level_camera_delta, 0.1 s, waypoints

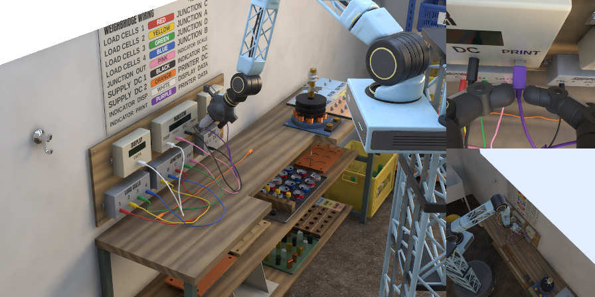R -68 1017 2179, -55 76 34, 52 0 85, 8, tips 0 -18 159, 30 94 176, 0 13 162, -30 94 176. Base. Camera 2041, 0 45 89, 100 -1 0

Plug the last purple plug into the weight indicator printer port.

R498500501500500500492t500521486i500500500m500468475r500500500 B500500500
